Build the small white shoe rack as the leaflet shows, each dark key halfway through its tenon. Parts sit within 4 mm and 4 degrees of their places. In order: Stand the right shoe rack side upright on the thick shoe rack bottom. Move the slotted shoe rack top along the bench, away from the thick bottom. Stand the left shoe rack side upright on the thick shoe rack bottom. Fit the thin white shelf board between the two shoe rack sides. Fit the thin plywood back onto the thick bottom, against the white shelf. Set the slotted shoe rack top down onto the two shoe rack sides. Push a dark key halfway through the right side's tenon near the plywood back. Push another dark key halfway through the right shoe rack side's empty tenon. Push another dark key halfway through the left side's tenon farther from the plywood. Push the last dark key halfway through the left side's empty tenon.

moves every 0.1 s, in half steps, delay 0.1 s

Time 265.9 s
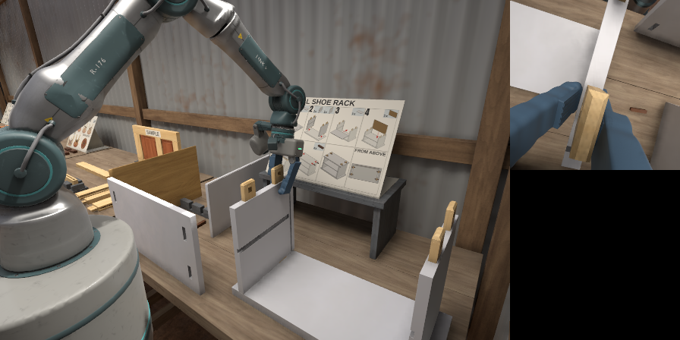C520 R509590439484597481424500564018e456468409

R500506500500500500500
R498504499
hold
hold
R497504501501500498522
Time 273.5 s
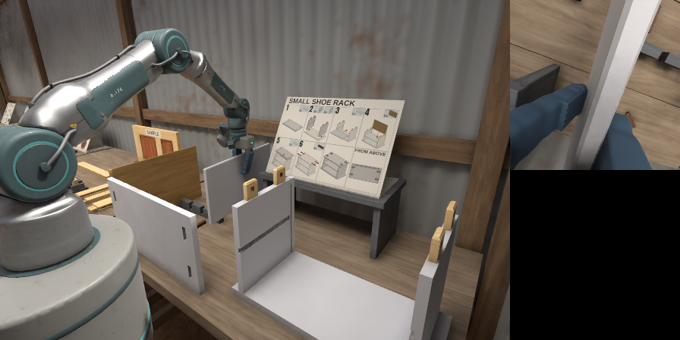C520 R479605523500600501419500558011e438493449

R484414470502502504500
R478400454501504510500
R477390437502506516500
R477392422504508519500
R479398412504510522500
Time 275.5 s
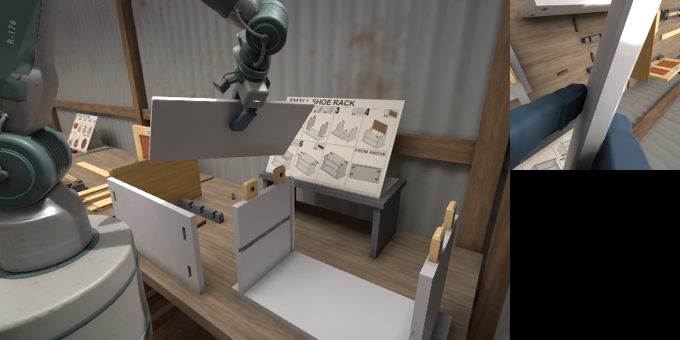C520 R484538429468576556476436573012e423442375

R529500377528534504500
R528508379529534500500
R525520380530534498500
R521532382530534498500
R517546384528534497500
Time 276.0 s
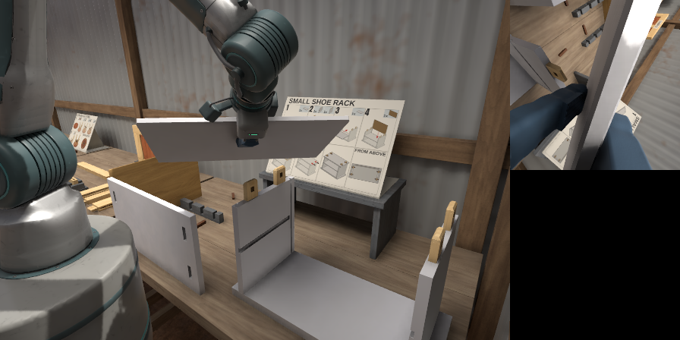C520 R492540398489557581497418557012e426443362

R515558387527534496500
R509566393526534493500
R504574397526532493500
R500582402524532492500
R498588405523532494500
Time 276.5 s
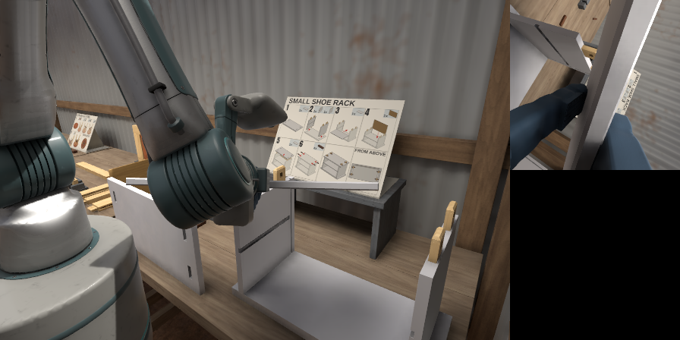C520 R495556369519535592506406535012e439453339

R494592412523530494500
R490596417522530493500
R489602423520530492500
R486602431520530492500
R483596446517528492500
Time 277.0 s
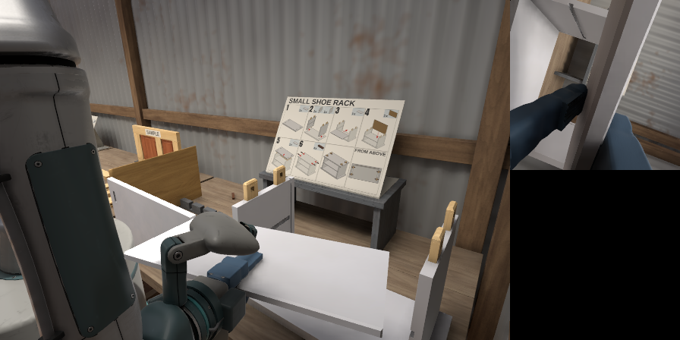C520 R494580346546515588505401515012e448479308

R484588458514524493500
R488572475511520495500
R493558488509514497500
R502536504507510497500
R511518517
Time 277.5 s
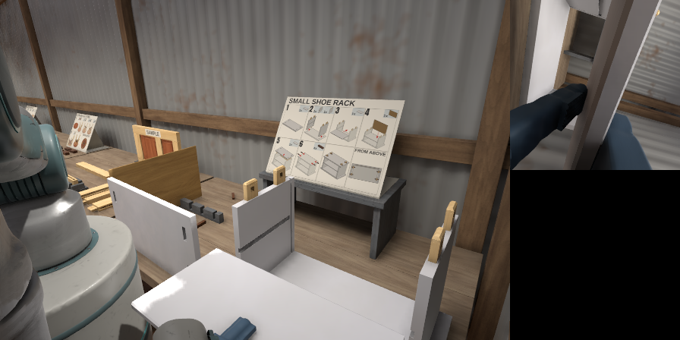C520 R491602336563502578501400503012e447506289

R516504523501502498500
R515498524
R509496516
hold
hold
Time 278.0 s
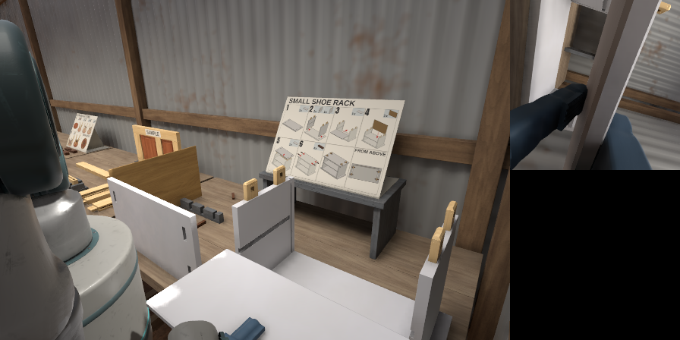C520 R495605340565501576500400501012e452509291

hold
hold
hold
R499494504503500499500
R500494507
hold
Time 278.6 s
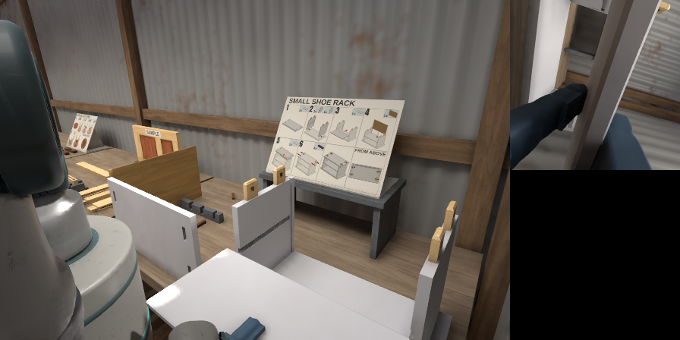C520 R495605340565501576500400501012e452510291

hold
R499496502
hold
R502500504
R507510512502500497500
R512518518
R514522522499500497500
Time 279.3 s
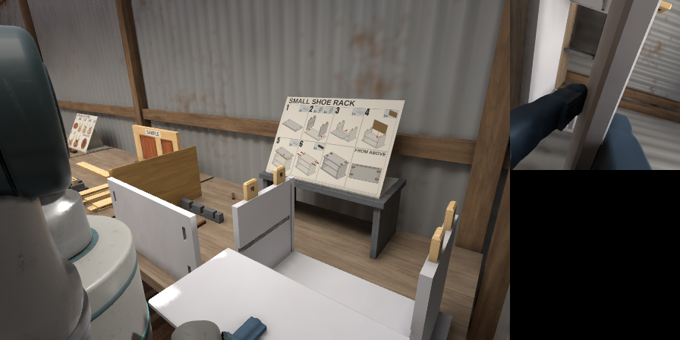C520 R495605341565501576500400501012e453511291

R514518522
R514508522
R514500522
R514496522
R513496521
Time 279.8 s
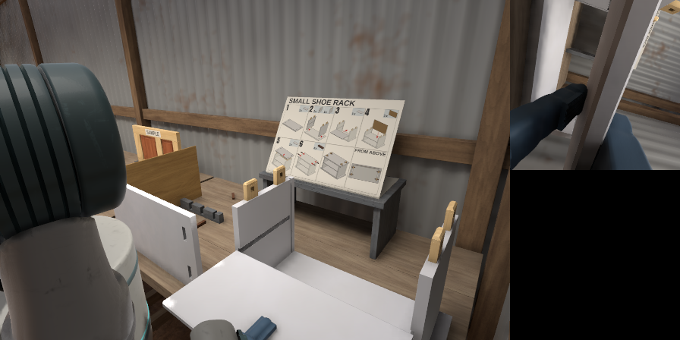C520 R499610346565500576499400501012e459516295

R511496517
R507496512
R503496507
hold
hold
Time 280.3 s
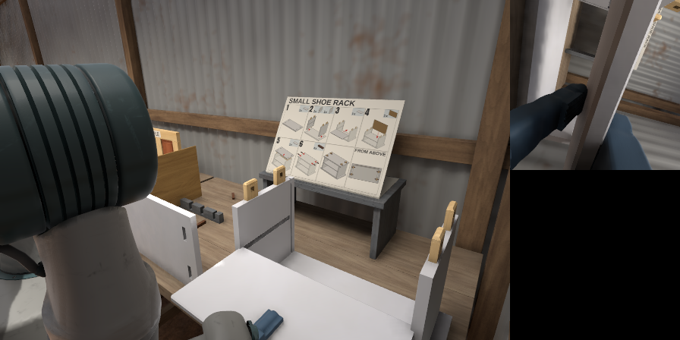C520 R502611350565500576499400501012e462516297

R508496513
R520496528
R534496547
R545496559
R551496565
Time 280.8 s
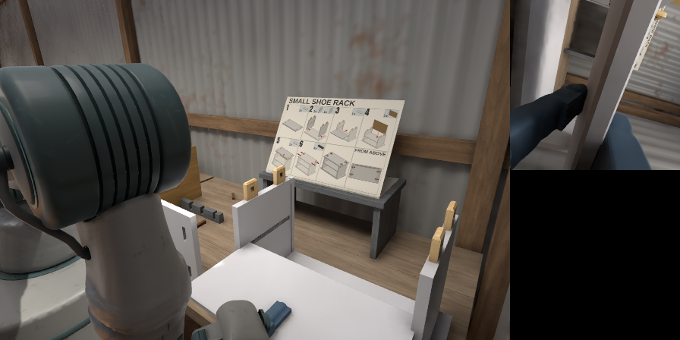C520 R508611356565500576499400500012e467516302

R551496568
R551496568
R552496566
R552496566
R551496565
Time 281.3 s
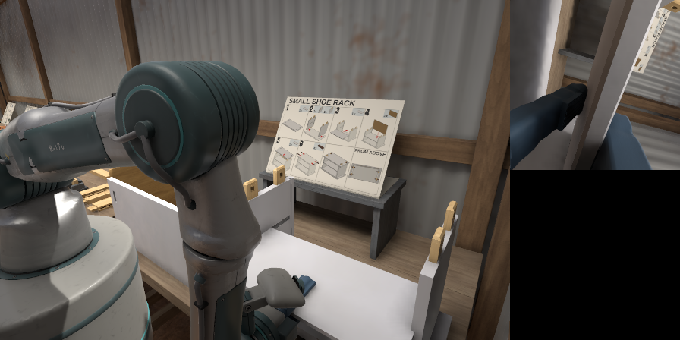C520 R521610371565500576499400500012e481516320

R547496560
R542496552
R529496539
R519496525
R512496515
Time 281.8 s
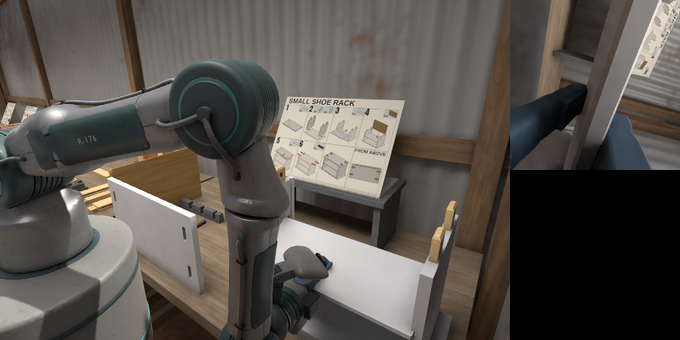C520 R533610386565500576500400501011e488515337

R509496511
R504496508
R501498506501500498524
R502498504
hold
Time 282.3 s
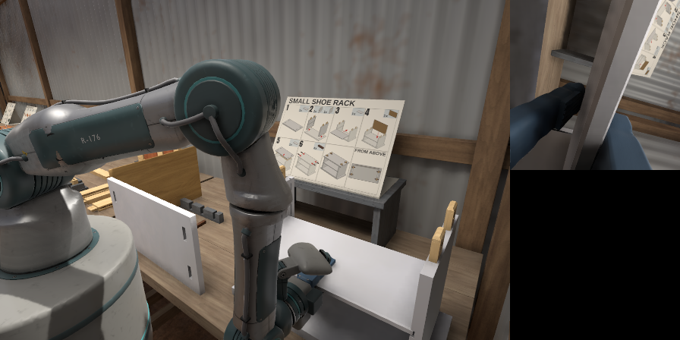C520 R535610388565500576499400501015e489515340

hold
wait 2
R488492489
R478488476500502500500
R461488455
R447492439
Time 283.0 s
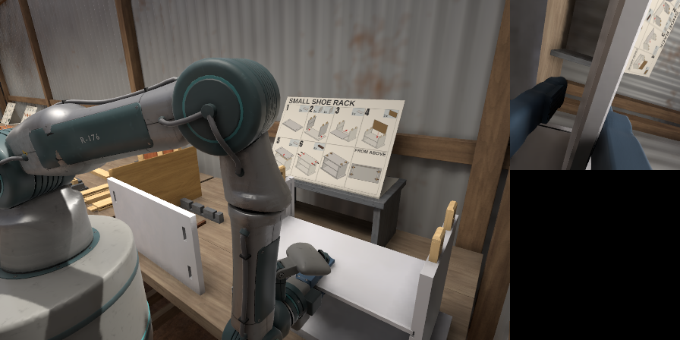C520 R534609387565500576499400501036e488514338

R439496429
R439496429500498500494
R447490443500496500500
R459478463497494498500
R471454493491488499500
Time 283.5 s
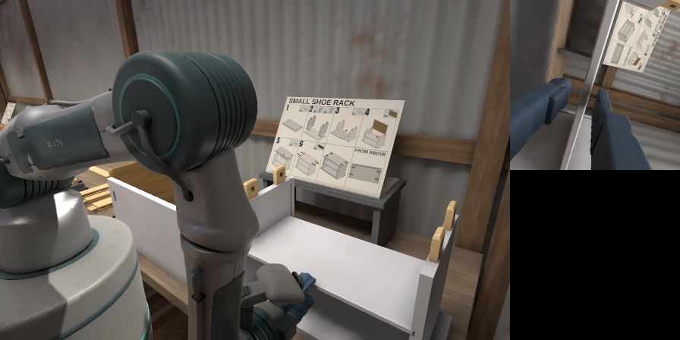C520 R519608370565500576499400501030e479513319

R475426519485482497500
R479404546478474497500
R479396568475468498500
R478398584473466497500
R477404593473466497500
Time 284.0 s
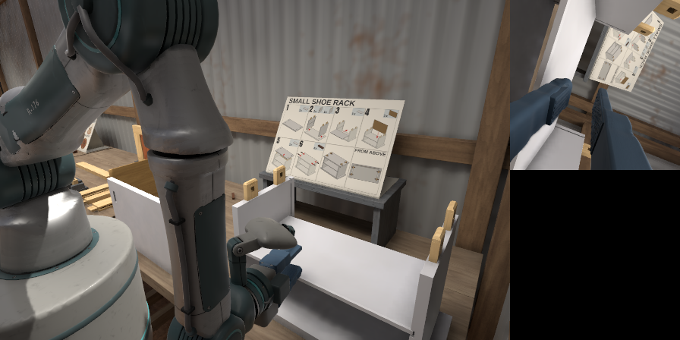C520 R513589376551511585497401515030e471488326

R477414603472464498500
R480422609472464498500
R480432614472466498500
R479438615475468498500
R473444617477470499500
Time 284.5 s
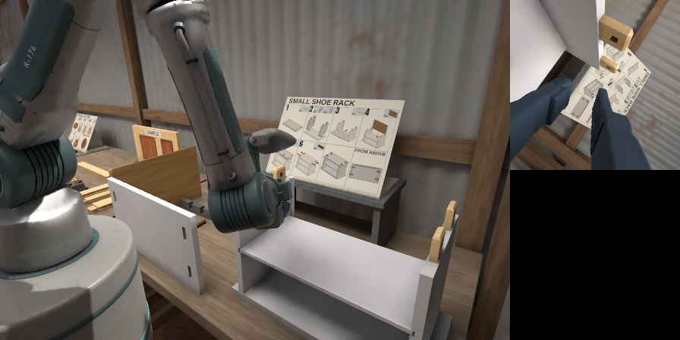C520 R509568403524534591487408538030e455459354

R469450619477472499500
R462456619477472499500
R456462617476474501500
R445470615476476501500
R438478612476476501500
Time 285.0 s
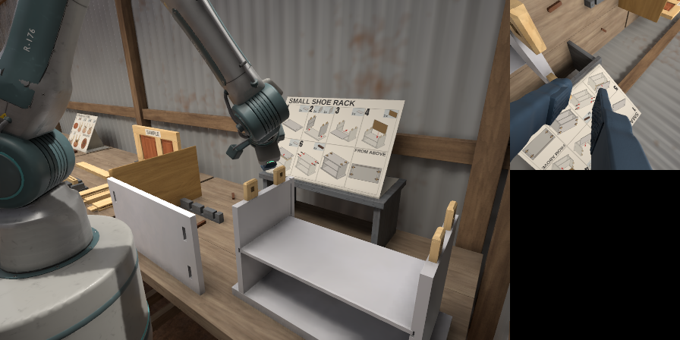C520 R501556435502554584476418553030e439448374

R430488609476476501500
R422496607473476501500
R415502602472476498500
R412506600472478498500
R410510596473480497500
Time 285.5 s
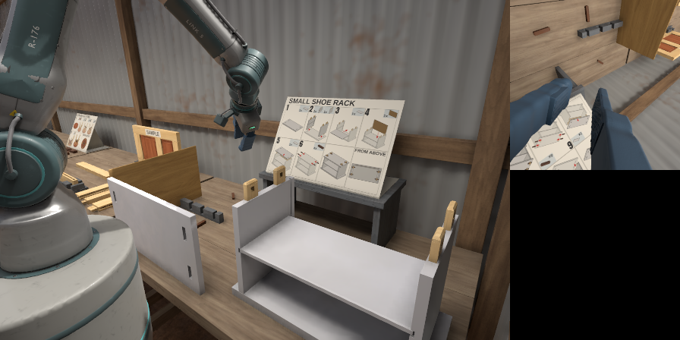C520 R483554464485573567463433565030e428445387

R408512592474480495500
R405514588476480496500
R404516587476480496500
R400518585476482496500
R399516584477484494500
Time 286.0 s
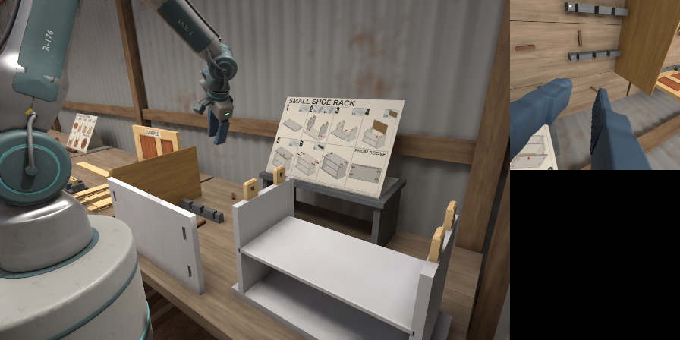C520 R460558489478587544449451571030e422447401

R396516580478484493500
R398518578479484491500
R398520578481486489500
R397520576481486489500
R397520576482488488500
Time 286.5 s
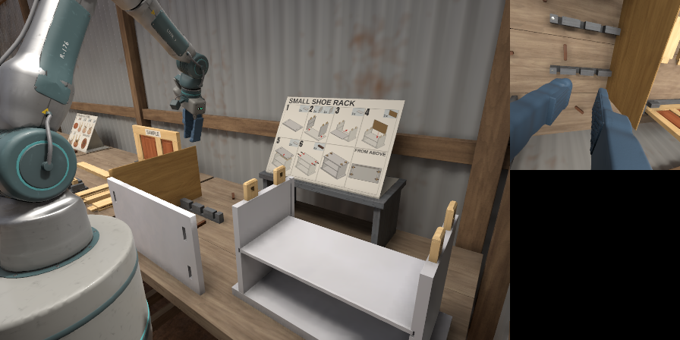C520 R433563511481596522436470571030e415453419

R398520574484488484500
R396522573485490483500
R400524568488490482500
R411526558489492483500
R424526546493494486500
